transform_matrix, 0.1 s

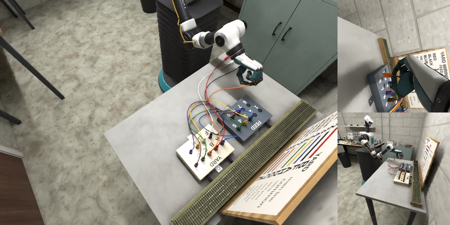R 679 -286 101, 49 -37 -79, 81 52 26, 0, tips 16 39 106, 20 53 108, 6 45 63, -10 43 56, -22 42 51. Base. Camera 829 -791 694, -40 26 -88, 62 78 -5
matrix: -0.320 0.813 0.487 0.679 0.771 0.522 -0.366 -0.286 -0.551 0.258 -0.793 0.101; gripper: 0.000; thumb: 0.016 0.039 0.106; index: 0.020 0.053 0.108; middle: 0.006 0.045 0.063; ring: -0.010 0.043 0.056; little: -0.022 0.042 0.051
base: 0.000 0.000 0.000

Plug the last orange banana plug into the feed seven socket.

matrix: -0.296 0.738 0.606 0.702 0.603 0.637 -0.481 -0.315 -0.741 0.223 -0.633 0.106; thumb: 0.019 0.051 0.099; index: 0.021 0.042 0.101; middle: 0.006 0.044 0.064; ring: -0.011 0.043 0.056; little: -0.021 0.041 0.051
